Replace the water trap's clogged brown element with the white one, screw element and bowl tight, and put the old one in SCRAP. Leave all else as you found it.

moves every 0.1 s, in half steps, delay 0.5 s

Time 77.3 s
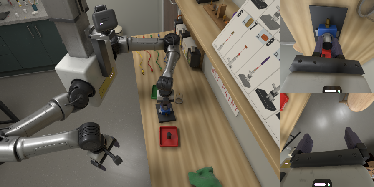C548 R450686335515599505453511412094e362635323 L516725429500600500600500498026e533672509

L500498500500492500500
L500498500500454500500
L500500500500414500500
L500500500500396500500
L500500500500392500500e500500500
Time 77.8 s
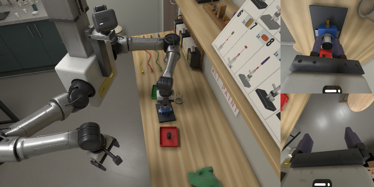C548 R450686335515599505453511412094e362635323 L516725429500600500600500499033e533672509

L500500500500390500500
L500500500500390500500
L500500500500390500500
L500500500500392500500
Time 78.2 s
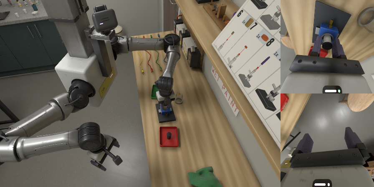C548 R450686335515599505453511412094e362635323 L516725429500600500591500540033e533673509

L500500500500392500500
L500500500502390501500
L500500500502390501500e500502500
L500500500500392500500
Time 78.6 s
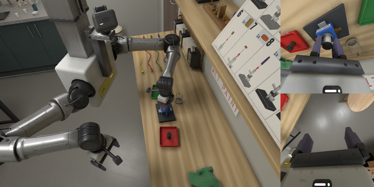C548 R450686335515599505453511412094e362636323 L516725429500600500533500595033e533674509

L500500500501392498500
L500500500501392498500
L500500500500392500500
L500500500500390500500e500502500
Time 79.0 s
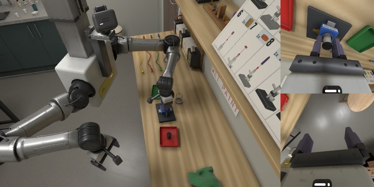C548 R450686335515599505453511412094e362636323 L516725429499600500462500593033e533675509

L500500500500390500500
L500500500500392500500
L500500500500392500500
L500500500500390500500
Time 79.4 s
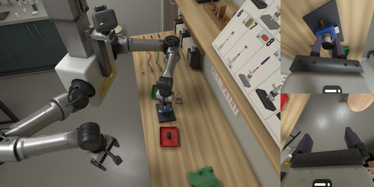C548 R450686335515599505453511412094e362635323 L516725429500600500404500527033e532676509

L500500500500390500500
L500500500502392501500
L500500500502392501500
L500500500500390500500e500500500
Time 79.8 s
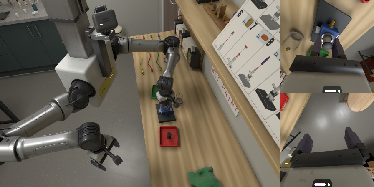C548 R450686335515599505453511412094e362636323 L516725429500600500410500457033e532677509

L500500500501392498500
L500498500501392498500
L500500500500392500500
L500500500500398500500
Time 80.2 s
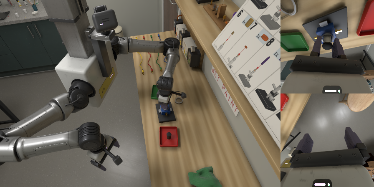C548 R450686335515599505453511412094e362636323 L516725429500600500470500405033e532679509

L500500500500436500500
L500500500500478500500
hold
L500500500500500500467
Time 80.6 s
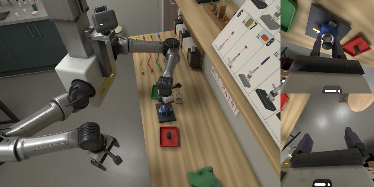C548 R450686335515599505453511412094e362636323 L516724429500600500549500413033e532680509

hold
hold
hold
hold
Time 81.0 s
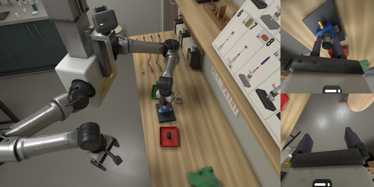C548 R450686335515599505453511412094e362636323 L516725429500600500584500446033e532682509

hold
L500500500500508500500
L500500500499546502500
L500500500499586502500
L500500500500604500500
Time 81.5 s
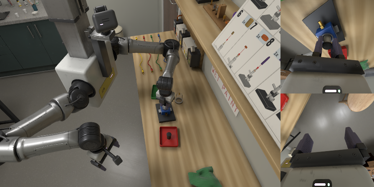C548 R450686335515599505453511412094e362636323 L516725429500600500584500446026e532682509

L500500500500608500500
L500500500500610500500
L500500500500610500500
L500500500500610500500
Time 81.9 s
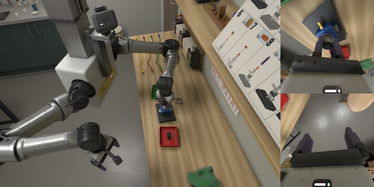C548 R450686335515599505453511412094e362636323 L516725429500600500576500434026e532682509

L500500500500608500500e502484501
L500500500500608500500
L500500500500610500500
L500500500500610500500
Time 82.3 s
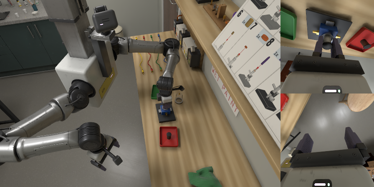C548 R450686335515599505453511412094e362636323 L516725429500600500495500400026e532680509

L500500500500610500500
L500500500499608502500
L500500500499608502500
L500500500497608501500
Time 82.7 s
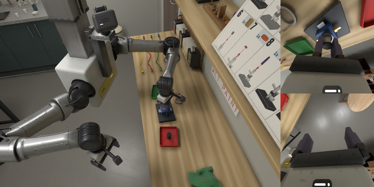C548 R450686335515599505453511412094e362636323 L516725429500600500424500435026e532677509

L500500500499610502500
L502500501500610500500
L502500501500610500500e501488503
L502500501500610500500
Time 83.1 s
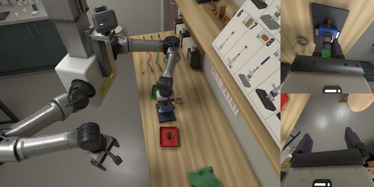C548 R450686335515599505453511412094e362636323 L516725429500600500401500511026e533676509

L502500501500608500500
L502500501500608500500
L502500501500608500500
L502500501500610500500
